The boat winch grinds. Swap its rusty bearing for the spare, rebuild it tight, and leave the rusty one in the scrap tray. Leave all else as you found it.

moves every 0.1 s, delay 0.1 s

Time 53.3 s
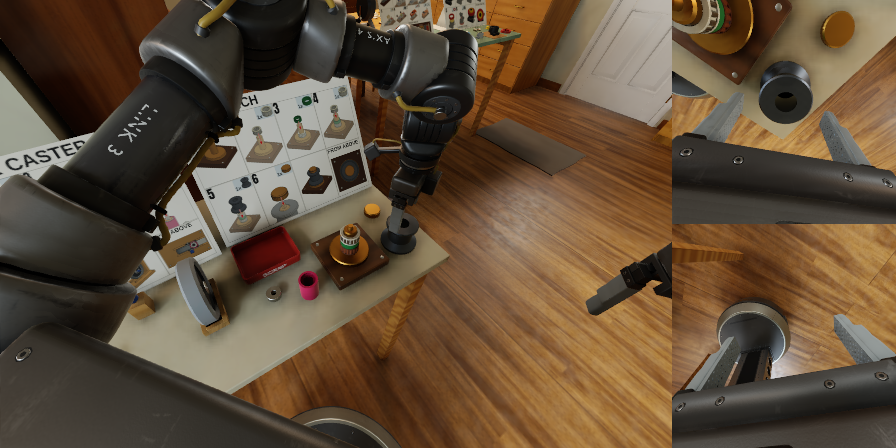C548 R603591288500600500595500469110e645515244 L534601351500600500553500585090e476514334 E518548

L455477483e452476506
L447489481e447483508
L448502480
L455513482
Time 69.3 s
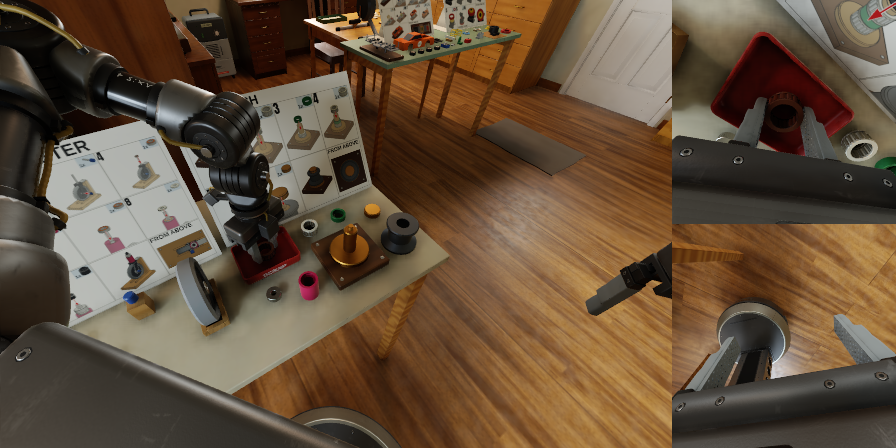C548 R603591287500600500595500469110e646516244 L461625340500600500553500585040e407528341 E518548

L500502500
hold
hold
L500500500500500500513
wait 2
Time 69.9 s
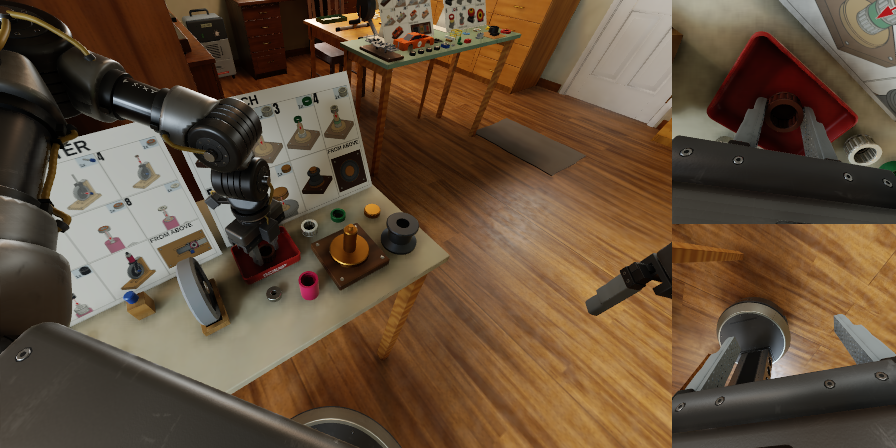C548 R603591288500600500595500469110e646516244 L461626340500600500553500585040e407529341 E518548

hold
hold
hold
L500494500
L500484500e497486495
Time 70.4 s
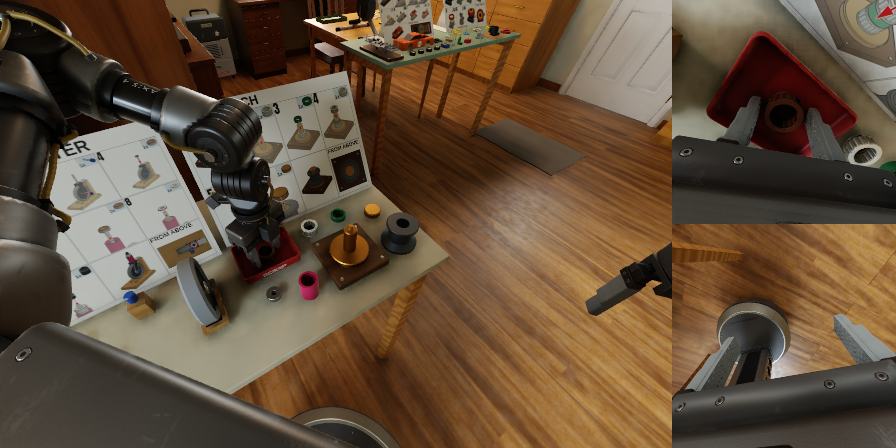C548 R603591287500600500595500469110e646516244 L461626340500600500553500585053e407529341 E518548

L500469500e495476490
L500455500e493469486
L500445500e491464482
L500441500500500500500e491464480
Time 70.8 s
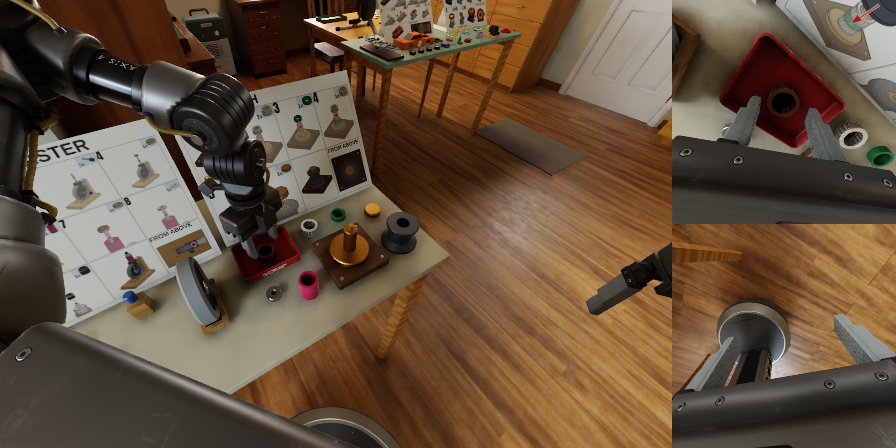C548 R603590287500600500595500469110e646515244 L461612340500600500553500585053e404517336 E518548

L498442504e492463477
L496444511e495461474
L493453524e498468479
L489469539e501484490
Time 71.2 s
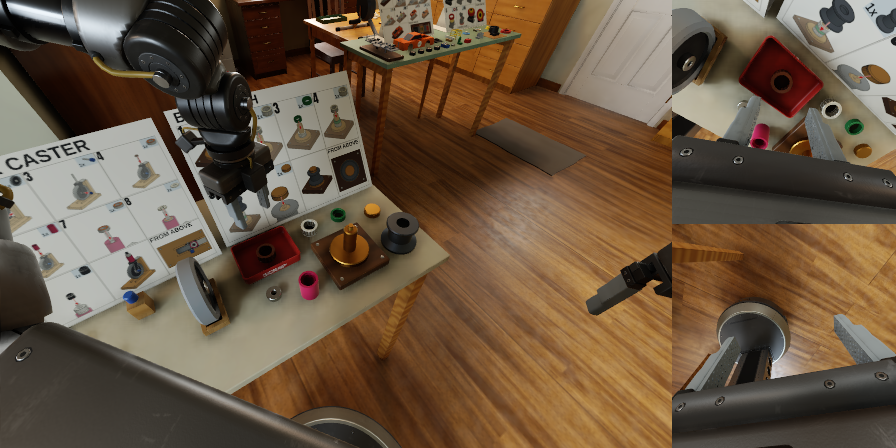C548 R603590287500600500595500469110e646515244 L460589343500600500553500585053e402503327 E518548

L486485549e504496500
L485495551
L487500542
L491501529
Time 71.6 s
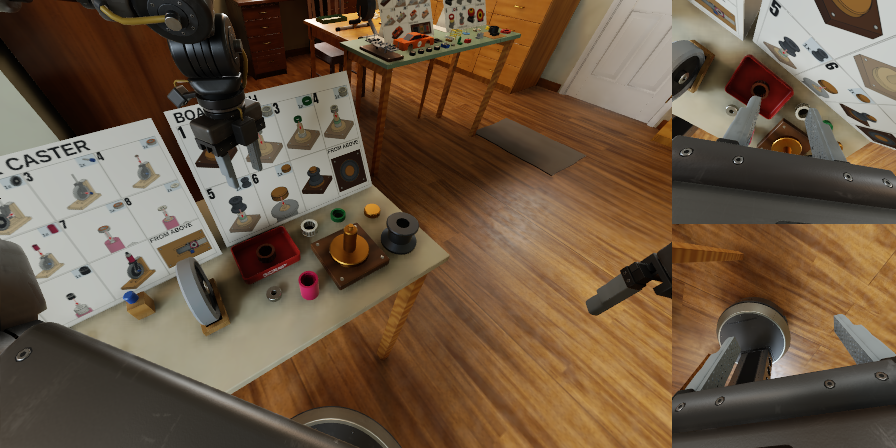C548 R603591287500600500595500469110e646515244 L455583360500600499553500585053e404503328 E518548

L495501516
L498500507
hold
hold
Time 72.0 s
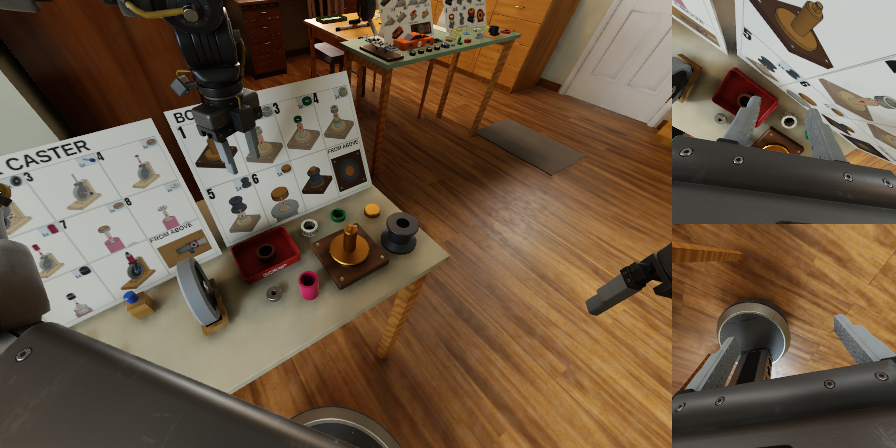C548 R603591287500600500595500469110e646515244 L453583366500600500553500585053e405503329 E518548

hold
L500500500 B498500503
B494500513
B487500528
R498499499 B479499543
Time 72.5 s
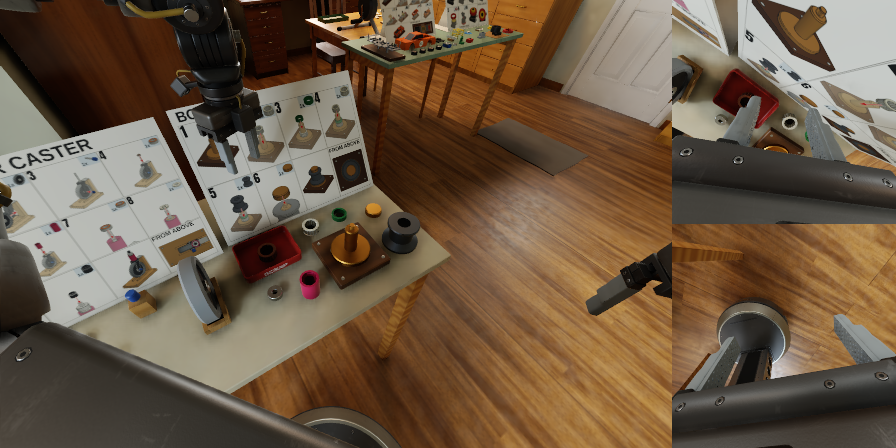C548 R603591287500600500595500469110e645515245 L453583366500600500553500585053e403503326 E518548

R497498499 L497499498 B473499556
L496499498 B468498566
R499499500 B465497574
R500500500 L499500499 B463497578
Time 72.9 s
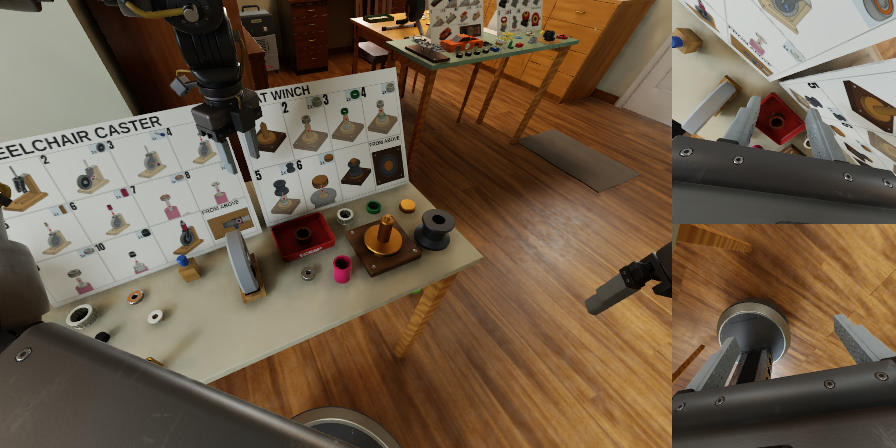C548 R603590288500600500595500469110e644515247 L452584366500600500553500585053e401503324 E518548

B462497577
B463497574
B465497571
B469498563
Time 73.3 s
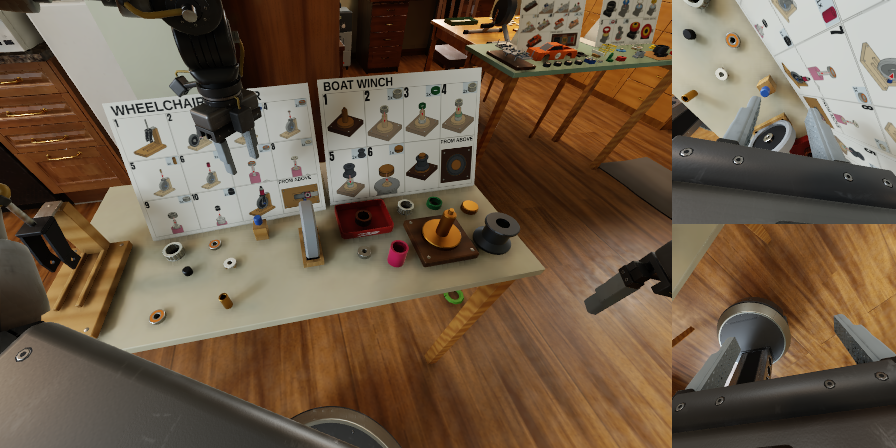C548 R603590288500600500595500469110e644515247 L452583366500600500553500585053e401503325 E518548

B474498551
L502500501 B480499538
R502501500 B487499524
L503500501
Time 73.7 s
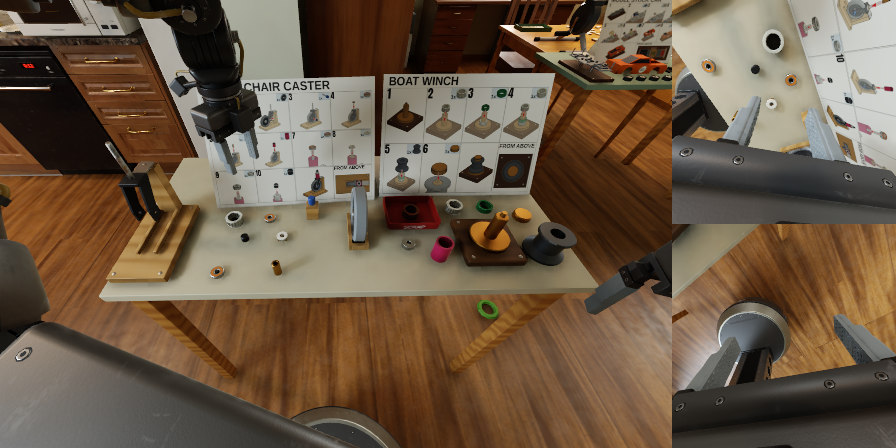C548 R603590288500600500595500469110e646515246 L452583367500600500553500585053e404503328 E518548

R502501500 L503500501
hold
hold
hold
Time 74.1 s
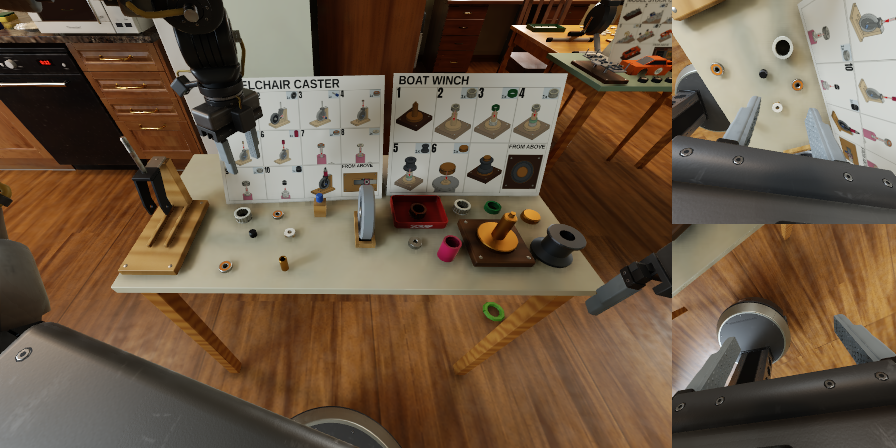C548 R603591287500600500595500469110e645515244 L453583366500600500553500585053e405503329 E518548

hold
hold
hold
L491501503500506500505
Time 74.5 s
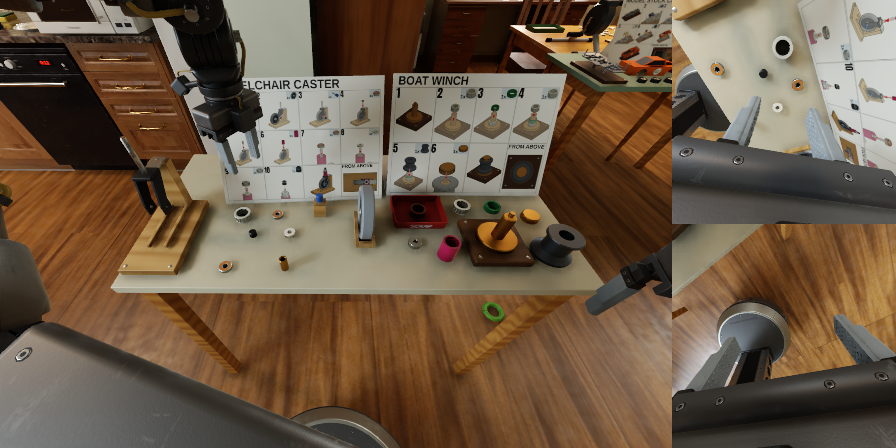C548 R603591288500600500595500469110e646515244 L453583367500600500553500585053e405503329 E518548

L482503505500512500500
L476507506500516500500
L476512506500517500500
L480522506500512500500
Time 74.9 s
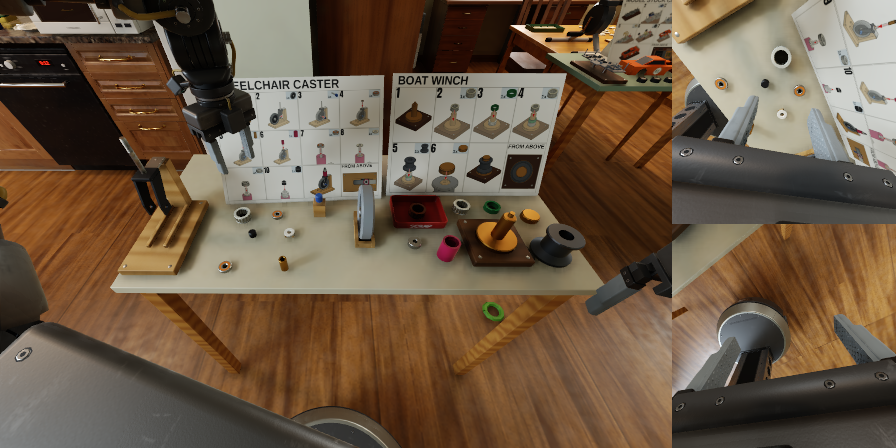C548 R603590288500600500595500469110e646516244 L446585368500600500566500575058e400505328 E518548

L484532505
L490544503
L495552502500500500500e495526511
L498553500e498528513
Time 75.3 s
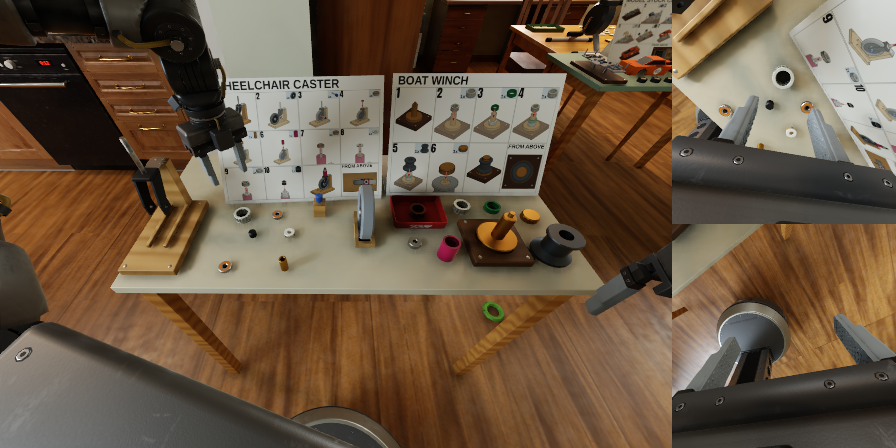C548 R603590288500600500595500469110e646516244 L440599370500600500571500570058e397514331 E518548

L500548500e496531512
L500535499e496527509
L500523500
L500510500
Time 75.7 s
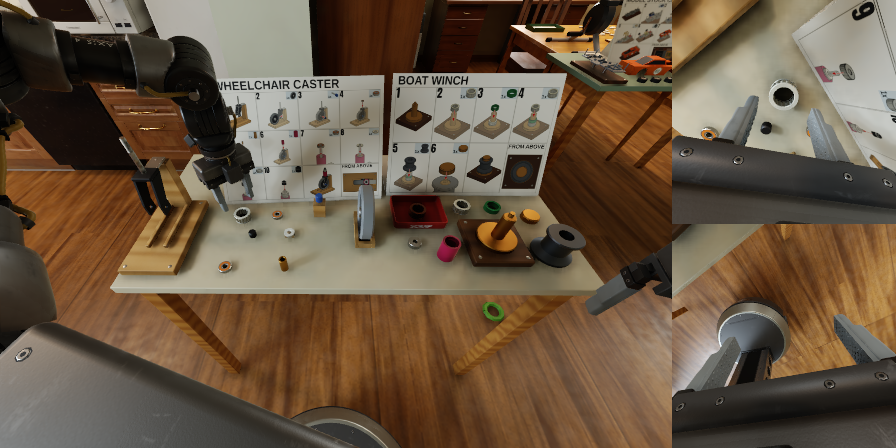C548 R603590287500600500595500469110e646515244 L440616370500600499572501570058e396524335 E518548

hold
hold
hold
hold
L501510500e498511503
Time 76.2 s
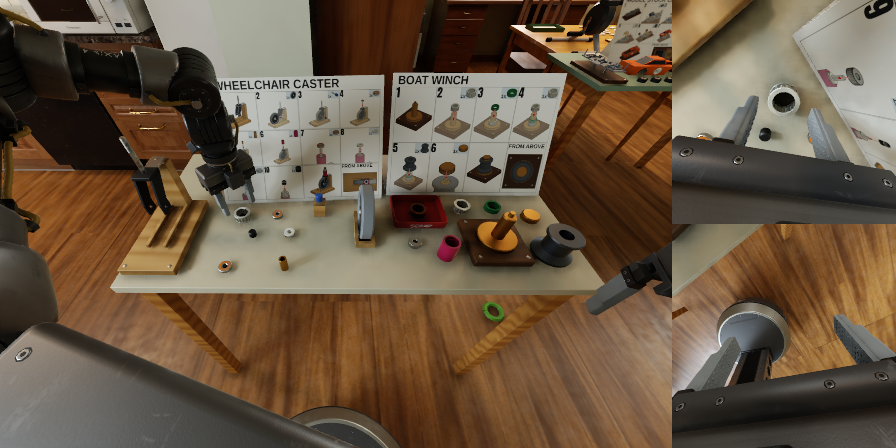C548 R603590288500600500595500469110e646515244 L440618370500600500572500570058e396524335 E518548

L501519500e497519505
L500523500
L499519500
L500511500
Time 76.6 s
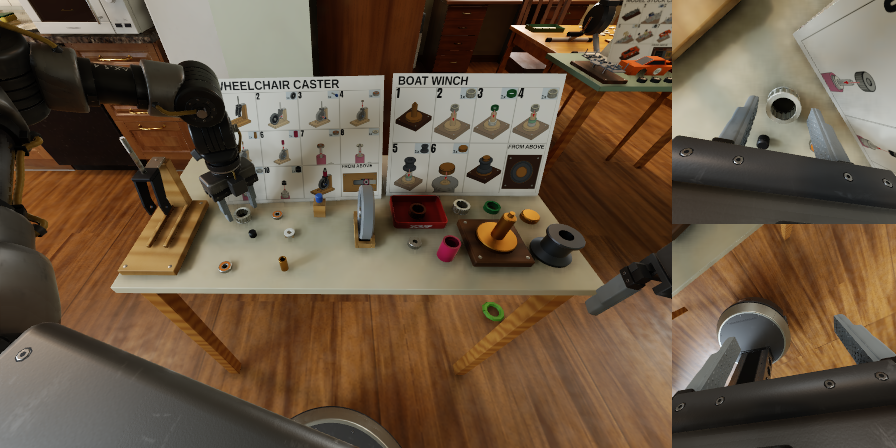C548 R603591288500600500595500469110e646516244 L440625370500600500572500570058e396531337 E518548

hold
hold
hold
L500500500500500500460
L500500500500500500460
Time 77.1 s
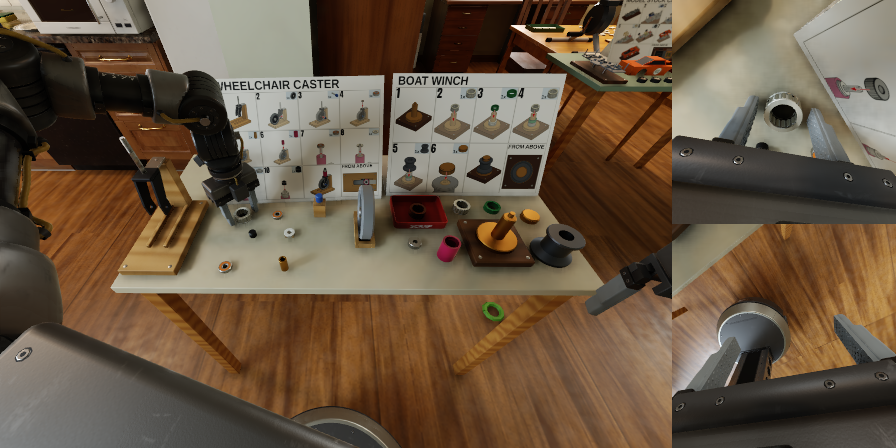C548 R603591288500600500595500469110e646516244 L440626370500600500572500570058e396532337 E518548

L500500499500500500460
L500500499500500500460
L500500500500500500490
L500500500500500500490
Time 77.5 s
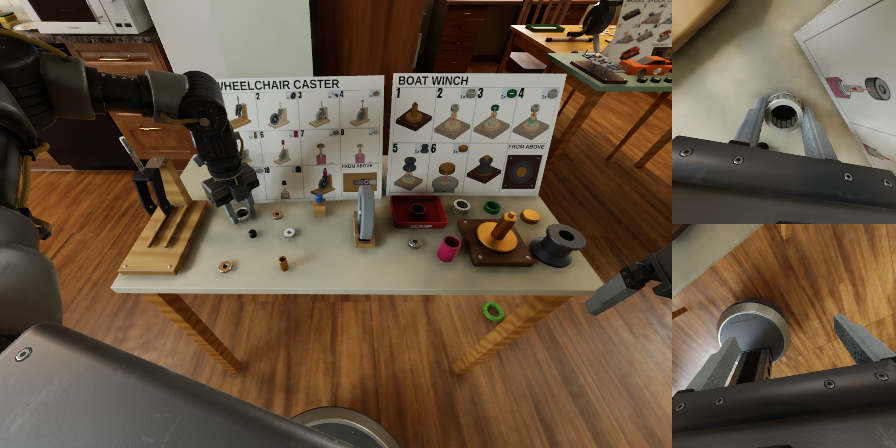C548 R603591288500600500595500469110e646516244 L440626370500600500572500570040e396532337 E518548

L500498500500500500490
L500490500
L500478500
L500463500
L500453499
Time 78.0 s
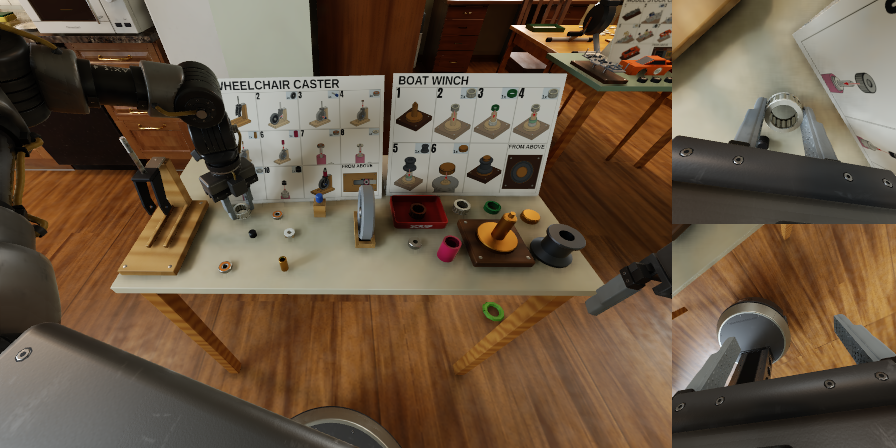C548 R603591288500600500595500469110e646516244 L440619370500600500572500570040e395528335 E518548

L500446499
L501444500e504463487
L504443499e509458486
L510445496e515456485
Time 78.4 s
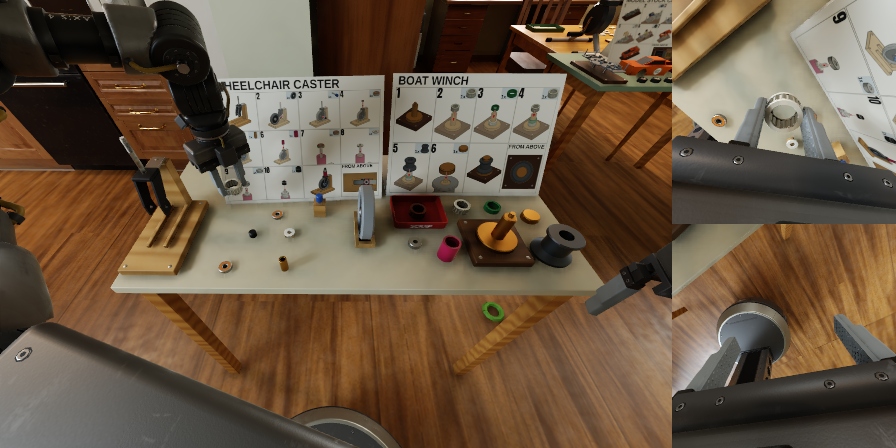C548 R603591288500600500595500469110e646516244 L441597370500600500572500570040e396515331 E518548

L524456491e521462490
L537469486e526471496
L547483482e530482503
L552494481e531490507
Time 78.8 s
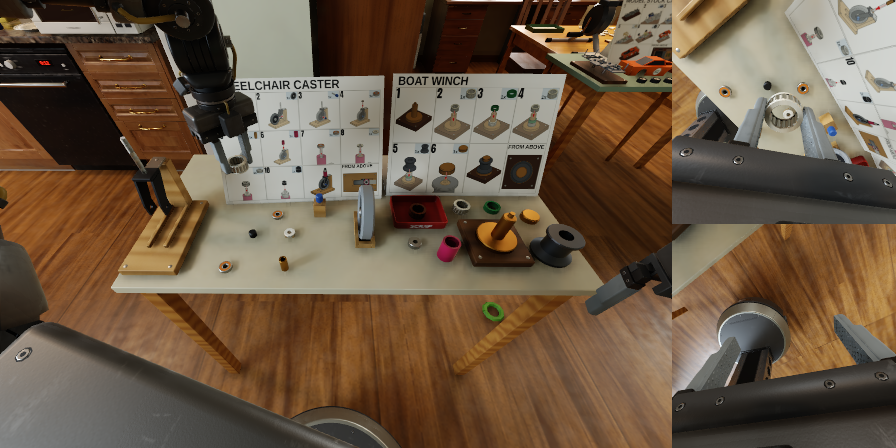C548 R603591288500600500595500469110e646516245 L454584365500600500571500570040e405503329 E518548

L553499481
L553500480
L554500479
L553500480
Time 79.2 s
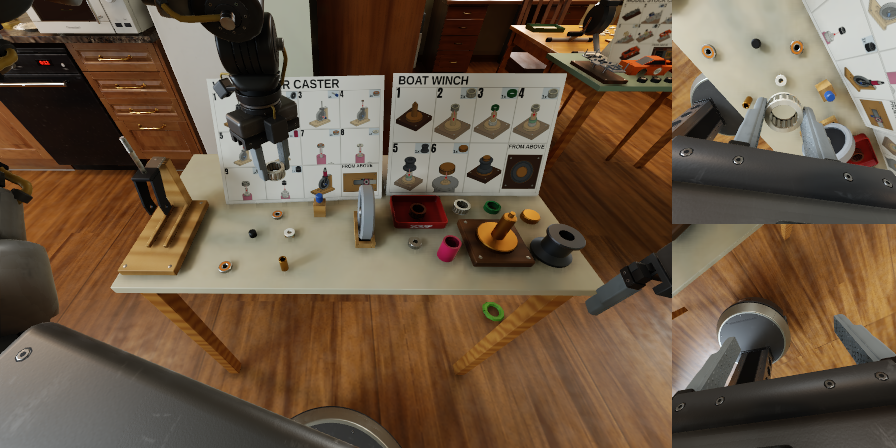C548 R603591288500600500595500469110e646515244 L474584357500600500571500570040e419501332 E518548

L553499480e542495504
L552500480e543495502
L548500482e541496501
L543500484
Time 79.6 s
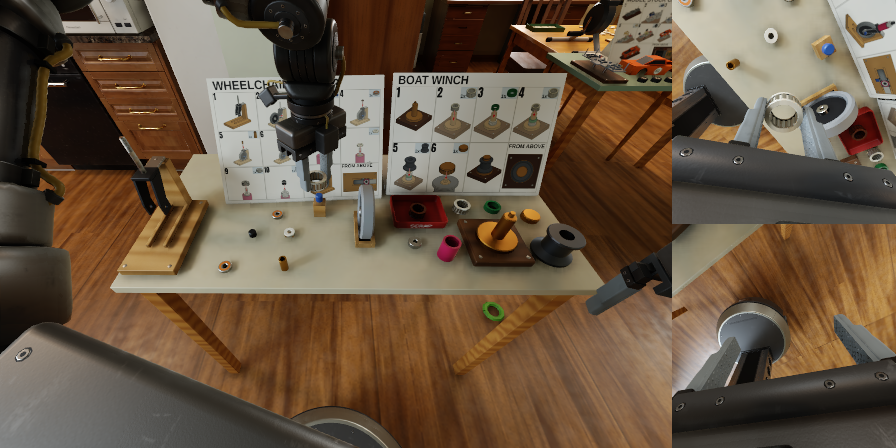C548 R603590288500600500595500469110e645515244 L495583350499600500571500570040e437499334 E518548

L531500488
L520500492
L509499496
hold
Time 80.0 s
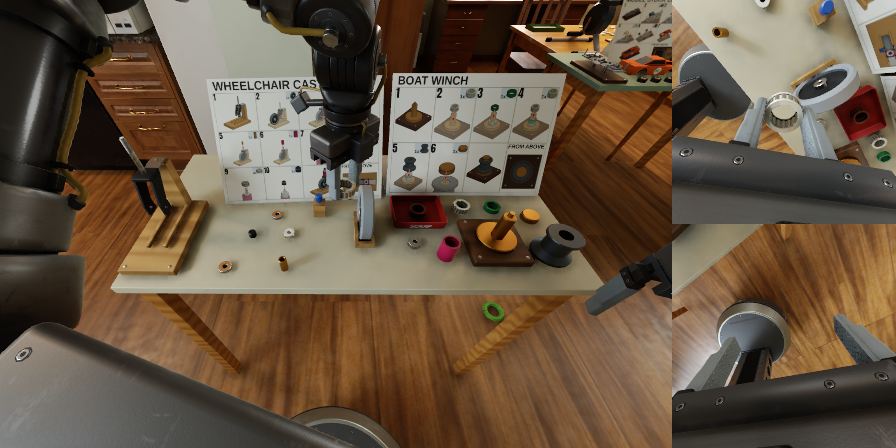C548 R603591288500600500595500469110e646516244 L504584346500600500572500570040e445499334 E518548

hold
hold
B500500499
B504500493
B510500480
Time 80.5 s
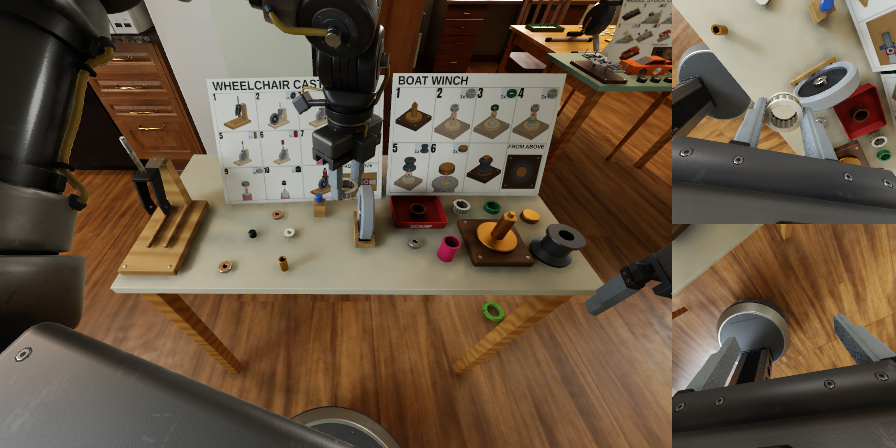C548 R603590288500600500595500469110e646516245 L504584346500600500572500570040e445499334 E518548

L502500501 B518500467
B524499457
R502501500 B529499449
B533499443
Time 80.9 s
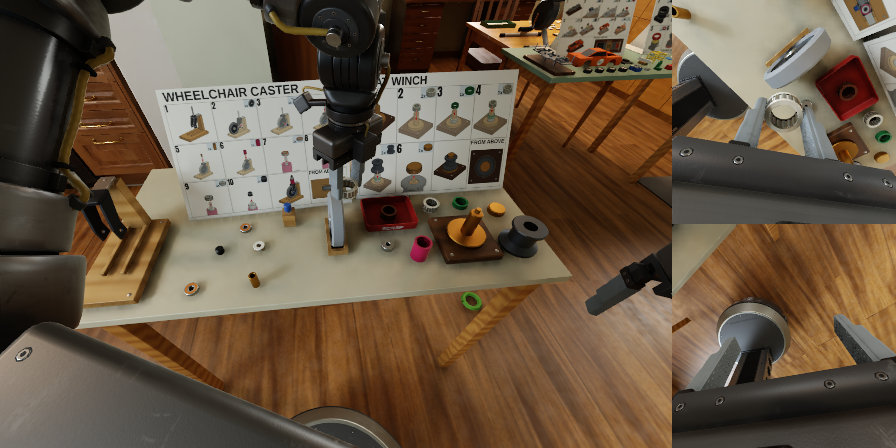C548 R603591287500600500595500469110e646516244 L505584346500600500572500570040e445499334 E518548

L500500499 B536499436
R501500500 L501500500 B537498430
R502501500 L502500500 B537498429
B535498433
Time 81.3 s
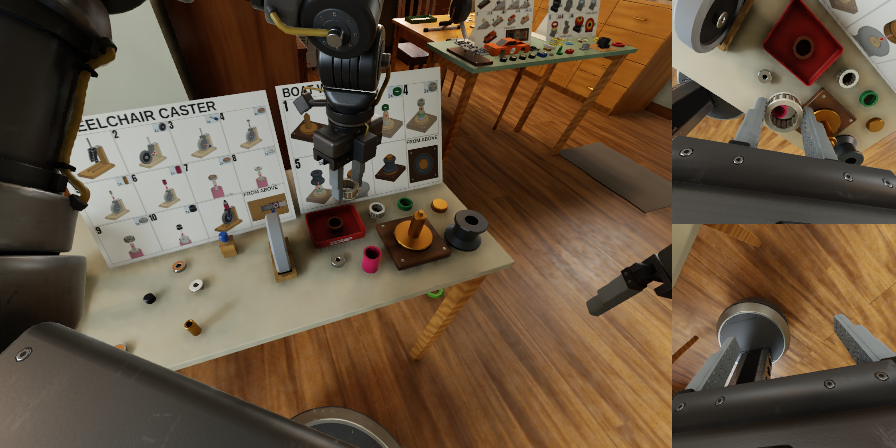C548 R603591287500600500595500469110e646516244 L505584346500600500572500570040e445499333 E518548

B532499439
B527499447
B521500459
L498499499 B515500470
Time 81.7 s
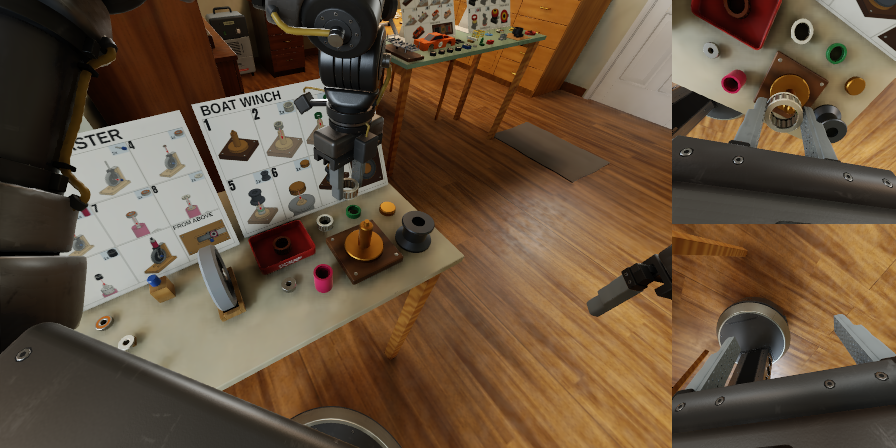C548 R603591287500600500595500469110e646516244 L505584346500600500572501570040e445499333 E518548

R498499500 B507500483
L497499499
hold
hold
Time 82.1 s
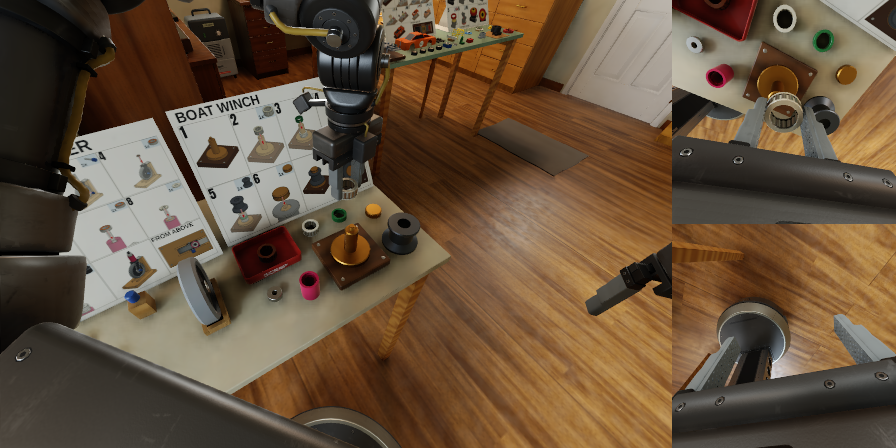C548 R603591288500600500595500469110e646516244 L504584346500600500572500570040e445499334 E518548

hold
hold
hold
hold
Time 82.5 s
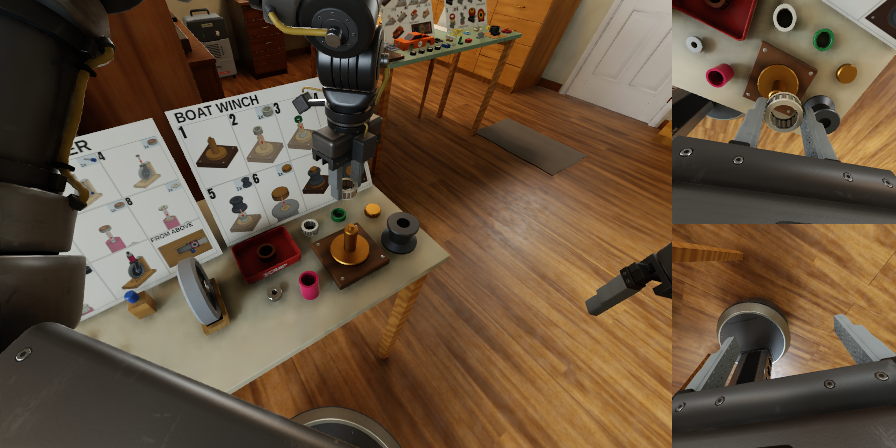C548 R603591287500600500595500469110e645516244 L504584346500600500572500570040e445499334 E518548

hold
hold
L501501499500499500500
L502509495500494500500
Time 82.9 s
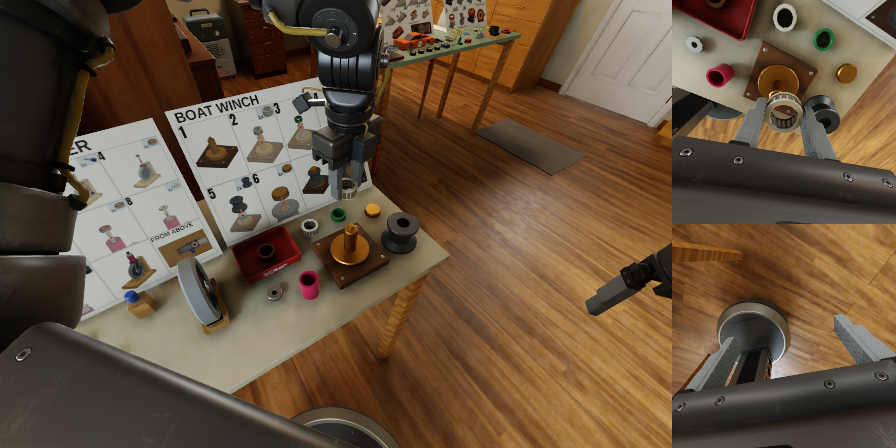C548 R603591287500600500595500469110e646516244 L504584346500600500571500570040e445499334 E518548

L504518490500488500500
L506527487500484500500
L507530487500483500500
L505527490500489500500
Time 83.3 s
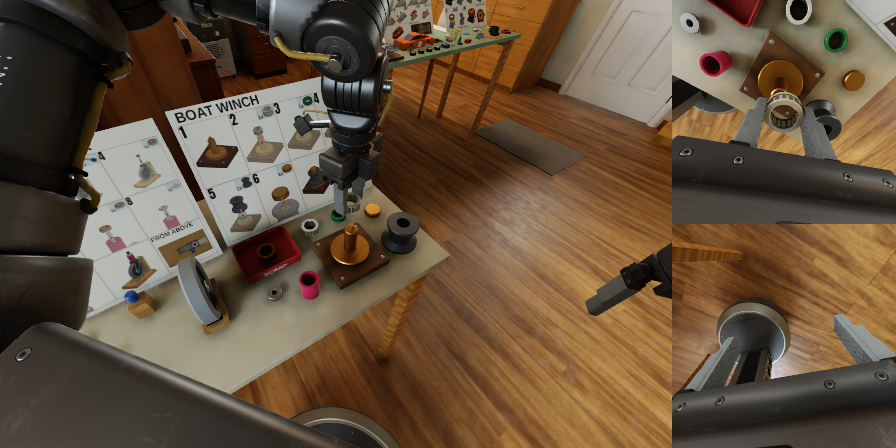C548 R603591287500600500595500469110e646516244 L507593342500600500557500582040e447505337 E518548

L502520495
L500512498
hold
hold
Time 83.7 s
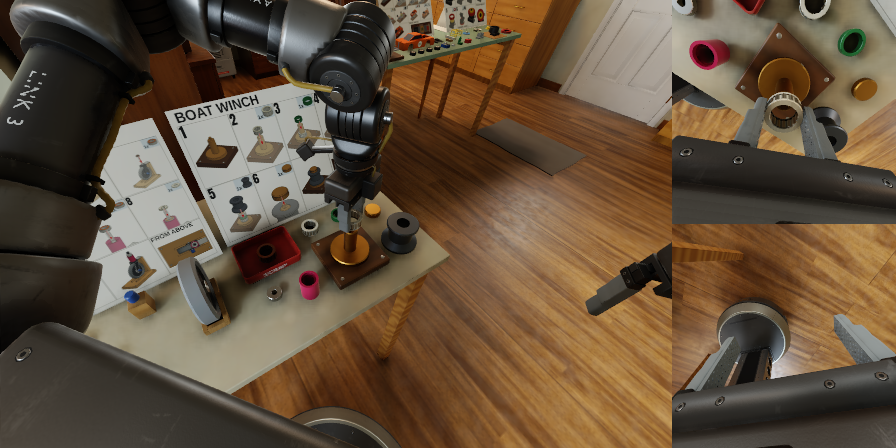C548 R603591287500600500595500469110e646516244 L507599340500600500553500585040e449509339 E518548

hold
L500506500
L500513500
L500517500
L500517500
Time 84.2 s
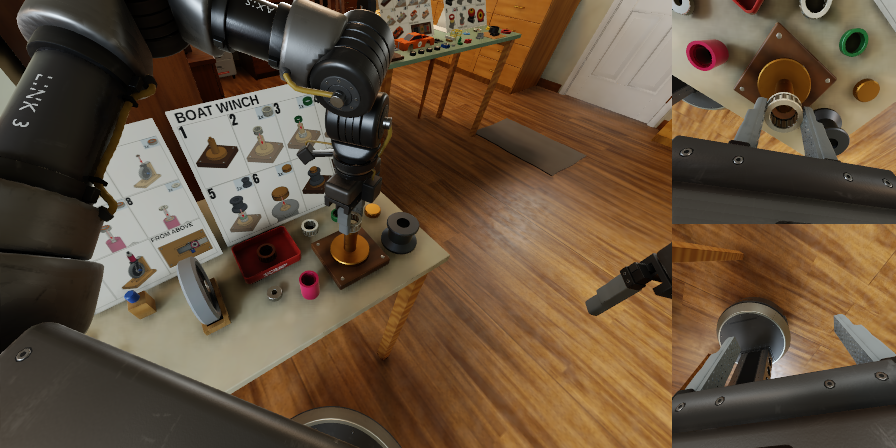C548 R603591287500600500595500469110e646516244 L507602341500600500553500585040e449512341 E518548

L500520500e504510504
L500523500
L500525500
L499527500
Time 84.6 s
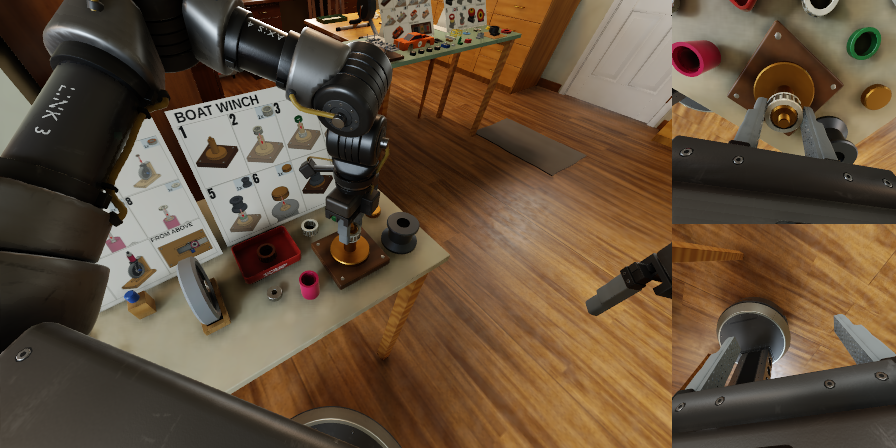C548 R603591287500600500595500469110e646516244 L507610341500600500554500584040e451517343 E518548

L499522500
L500515500
hold
hold
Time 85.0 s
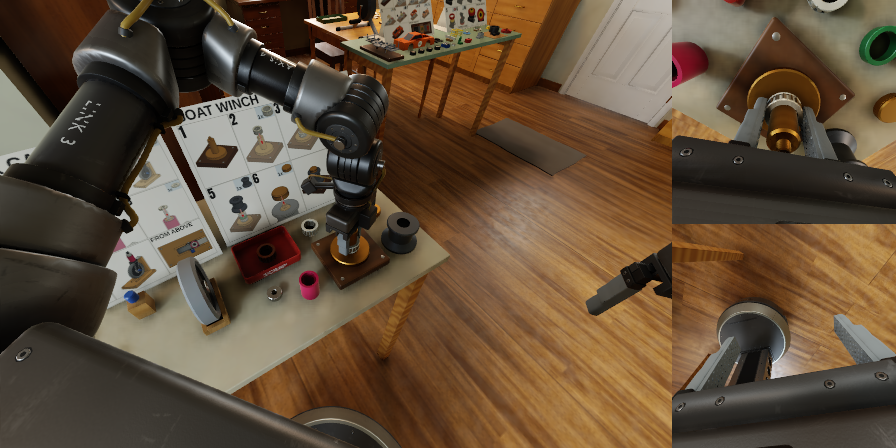C548 R603590287500600500595500469110e646516244 L507618340500600500553500585040e452522344 E518548

hold
L500500500500499500518
hold
hold
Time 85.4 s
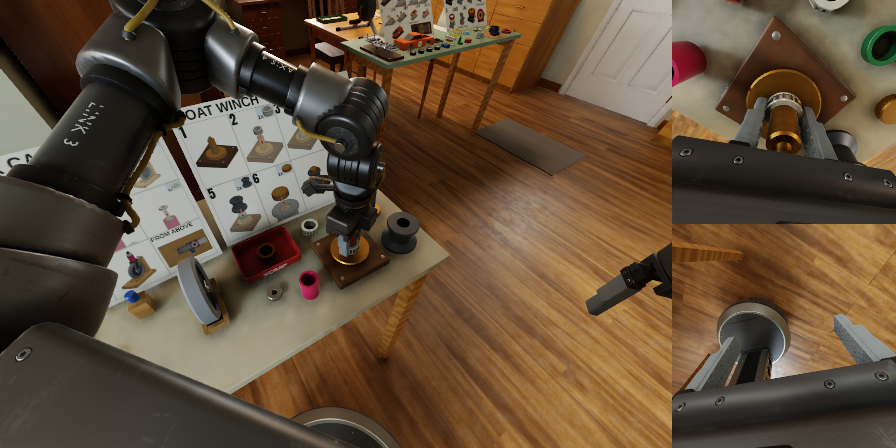C548 R603591287500600500595500469110e646516244 L507618341500600500553500585053e452522344 E518548

hold
L500498500
L499490500
L499479500
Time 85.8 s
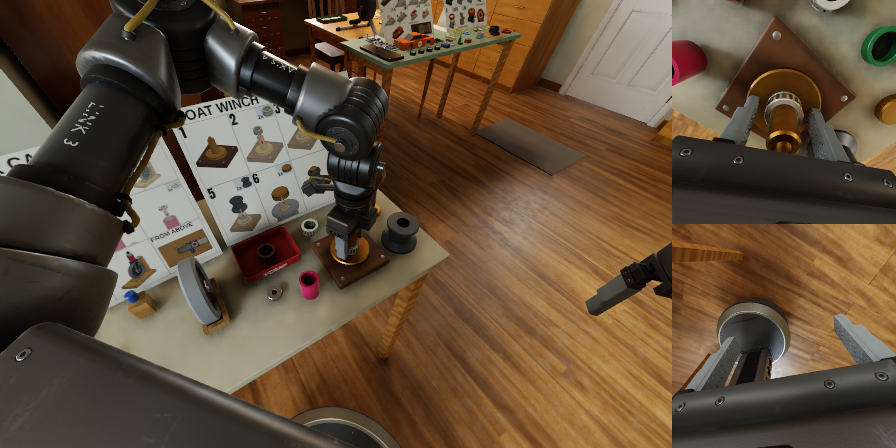C548 R603591287500600500595500469110e646516244 L507617341500600500553500585058e452521344 E518548

L500465500
L500455501e493468487
L498454510
L496460522
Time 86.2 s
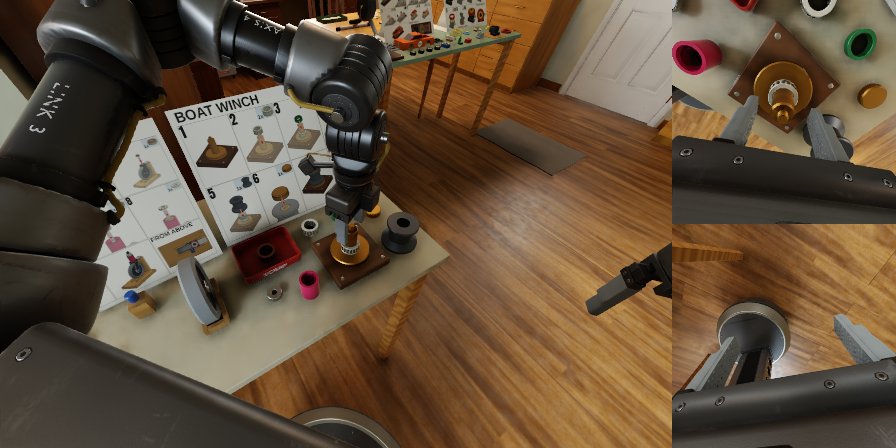C548 R603591288500600500595500469110e646516244 L507601342500600500553500585058e449510340 E518548

L492475537
L490491549
L489505553
L490514551
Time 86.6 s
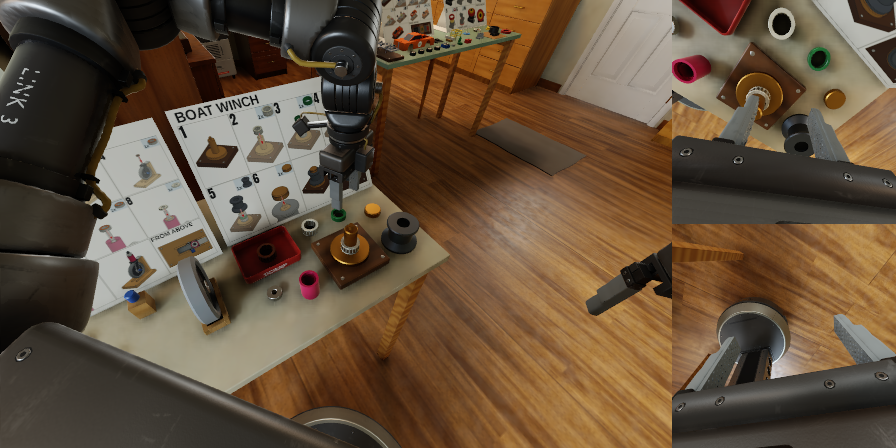C548 R603590287500600500595500469110e646516244 L504596359500600499553501585058e447509340 E518548

L492528540e507519509
L495541528e507525511
L497547514
L499545506
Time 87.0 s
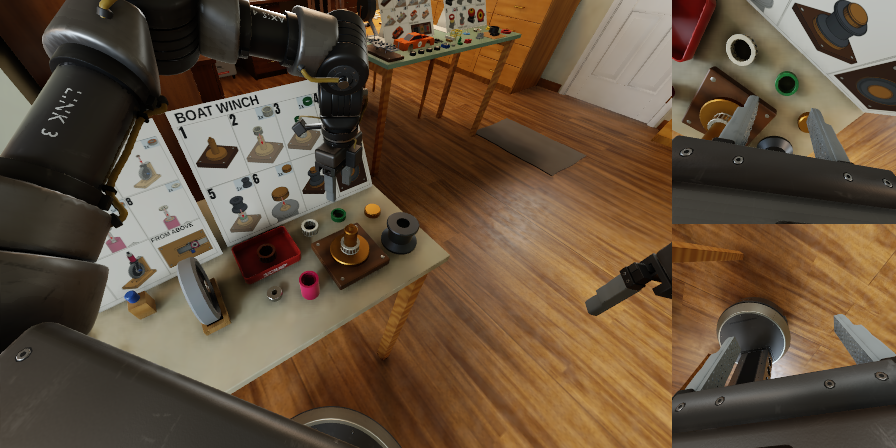C548 R603591287500600500595500469110e646516244 L501609371500600499553501585058e450519344 E518548

L500533501
L500521499
L500510499
L500504499
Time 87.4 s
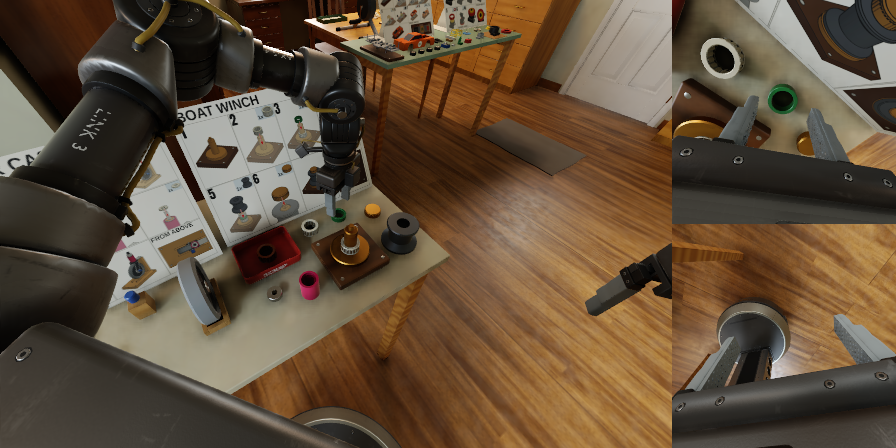C548 R603591287500600500595500469110e646516244 L501619371500600500553500585058e450525346 E518548

hold
hold
L500508499
L500515499
L500519500
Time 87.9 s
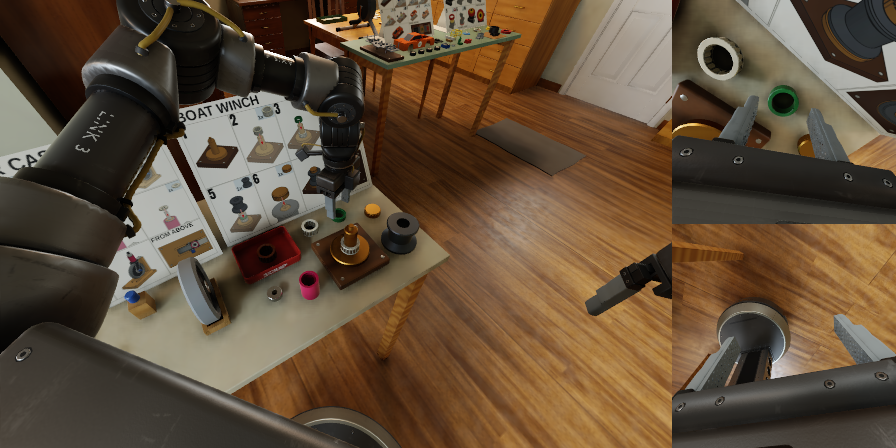C548 R603591288500600500595500469110e646516245 L501622371500600500553500585058e450527346 E518548

L500516501
L500510500
hold
hold
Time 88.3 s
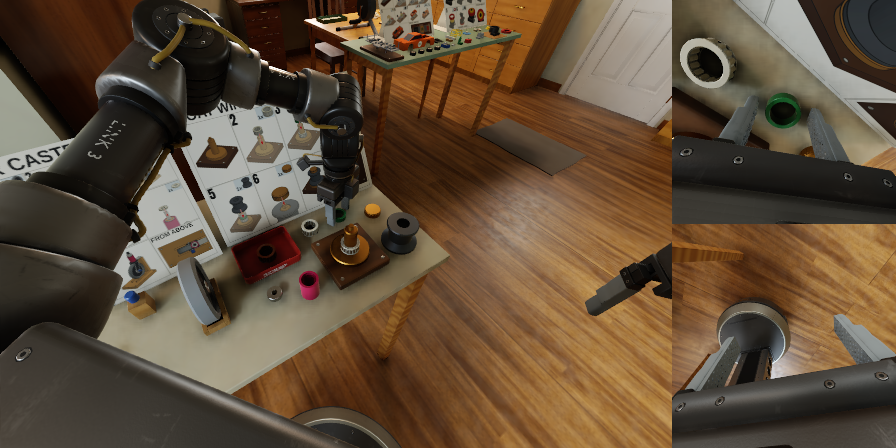C548 R603591287500600500595500469110e646516244 L501627371500600500553500585058e451530347 E518548

hold
L500500500500500500460
L500500500500500500460
L500500500500500500460
L499500499500500500460
L499500500500500500461
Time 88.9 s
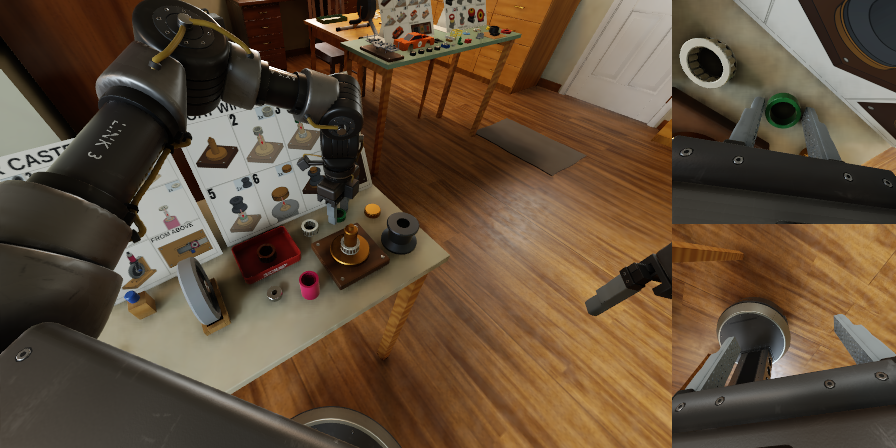C548 R603591287500600500595500469110e646516244 L501627371500600500553500585038e451530347 E518548

hold
L500494500
L500484499
L501470500
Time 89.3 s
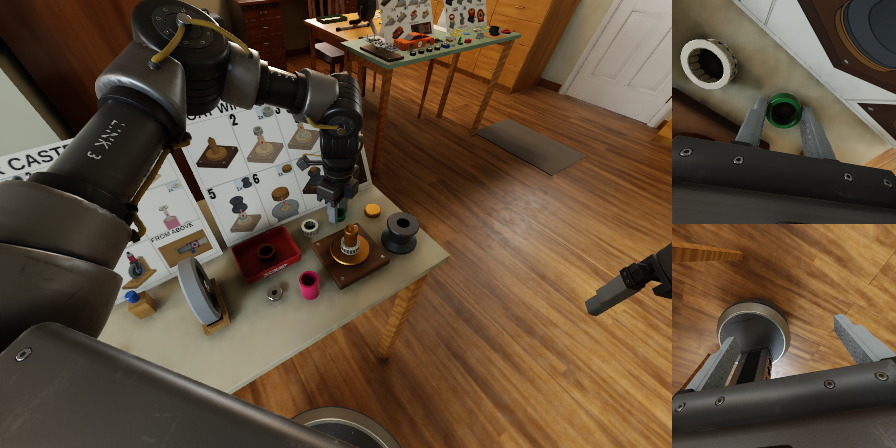C548 R603591287500600500595500469110e646516244 L501625371500600500553500585038e450529347 E518548

L500458500e498470491
L500450498
L501446494
L504450483
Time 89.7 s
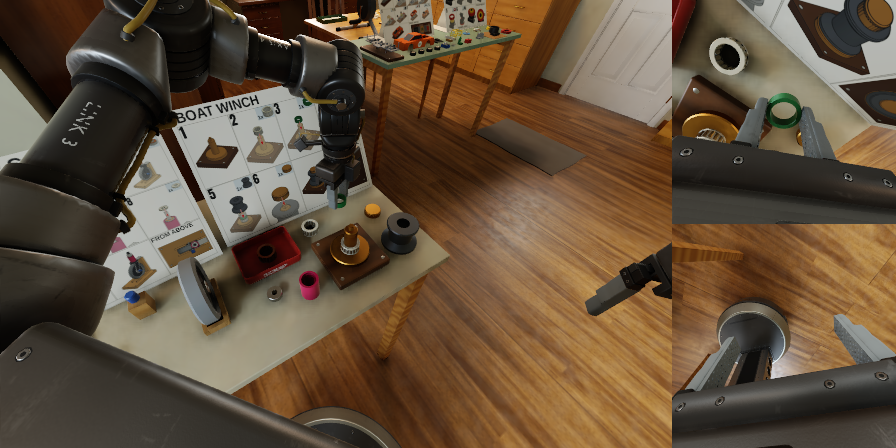C548 R603591287500600500595500469110e646516244 L501609371500600500553500585038e449516343 E518548

L506461469
L509475456
L510488449e497486493
L510498448e501492495
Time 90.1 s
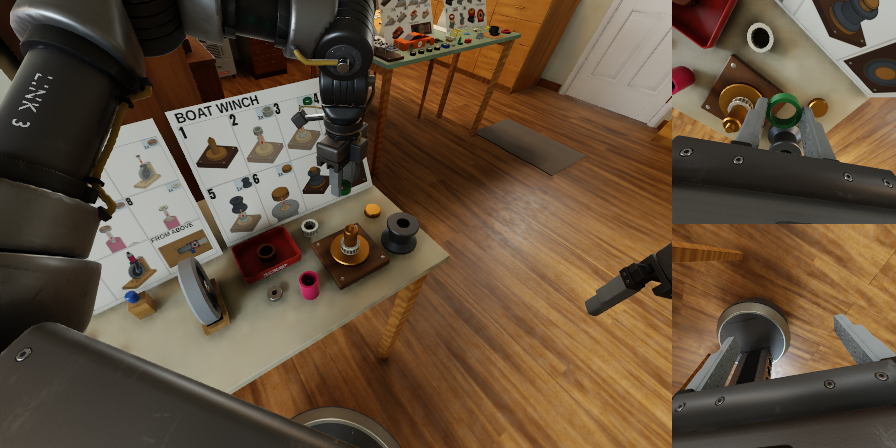C548 R603591287500600500595500469110e646516245 L504595358500600501553499585038e447508339 E518548

L509504451e504497497
L507509464e505502500
L504512480
L502512492
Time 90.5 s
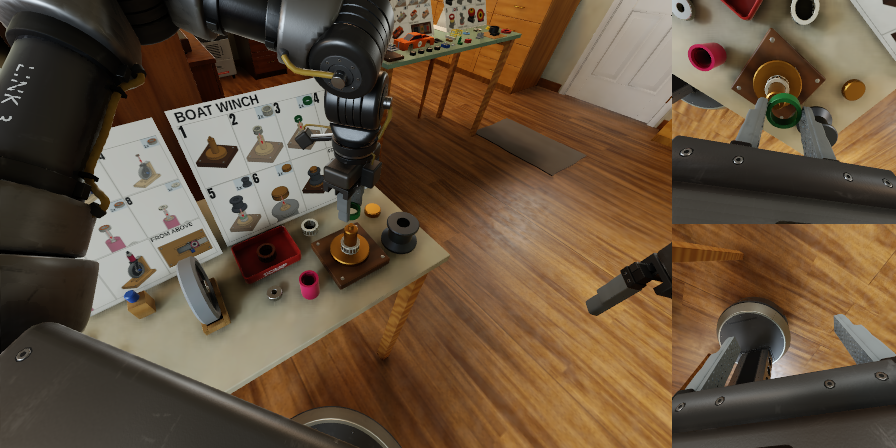C548 R603590288500600500595500469110e646515245 L507596342500600500553500585038e449507339 E518548

hold
hold
hold
L500506500
